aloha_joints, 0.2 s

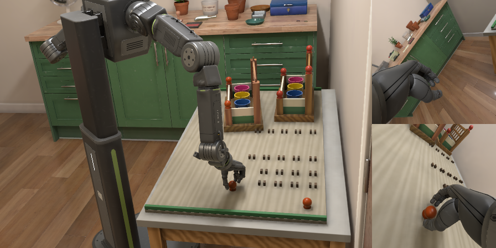R joints 19 80 -122 67 73 52 15, 123 -573 38, 0 0 -100, 97 24 0, 40, tips 13 13 104, 20 65 106, 5 66 105, -8 34 55, -18 33 50. L joints -52 26 53 132 45 -65 12, 240 494 249, -1 3 -100, -90 -43 -1, 16, tips 12 -25 105, 20 -53 106, 5 -54 105, -8 -34 56, -18 -33 50. Torso joints 865. Base. Camera -662 -1671 910, 45 79 -43, 84 -54 -10
[-0.900, 0.458, 0.930, 2.305, 0.779, -1.128, 0.212, 0.19, 0.012, -0.025, 0.105, 0.020, -0.053, 0.106, 0.005, -0.054, 0.105, -0.008, -0.034, 0.056, -0.018, -0.033, 0.050, 0.332, 1.394, -2.123, 1.169, 1.269, 0.903, 0.254, 0.50, 0.013, 0.013, 0.104, 0.020, 0.065, 0.106, 0.005, 0.066, 0.105, -0.008, 0.034, 0.055, -0.018, 0.033, 0.050, 0.865, 0.000, 0.000, 0.000]

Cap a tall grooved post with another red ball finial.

[-0.900, 0.458, 0.929, 2.305, 0.779, -1.128, 0.212, 0.19, 0.012, -0.025, 0.105, 0.020, -0.053, 0.106, 0.004, -0.054, 0.105, -0.008, -0.034, 0.055, -0.018, -0.033, 0.050, 0.330, 1.389, -2.122, 1.165, 1.274, 0.901, 0.250, 0.50, 0.013, 0.013, 0.104, 0.020, 0.065, 0.106, 0.005, 0.066, 0.105, -0.008, 0.034, 0.055, -0.018, 0.033, 0.050, 0.865, 0.000, 0.000, 0.000]
